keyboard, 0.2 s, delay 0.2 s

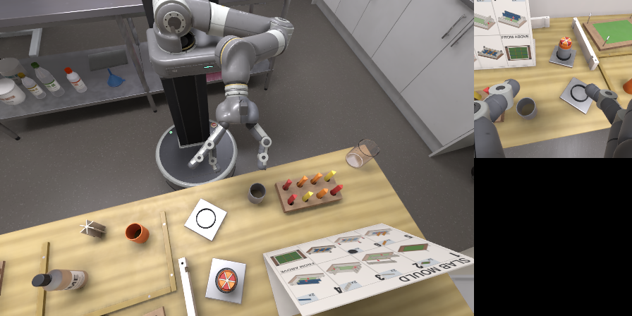R 43 542 272, 8 57 -82, -100 0 -9, 99, tips 0 -62 176, 30 122 159, 0 60 178, -30 122 159. Camera 770, 6 88 47, 100 -7 0

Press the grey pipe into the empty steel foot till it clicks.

> d19 f32 s2 i1 q2 x13 middle 0 -4 0
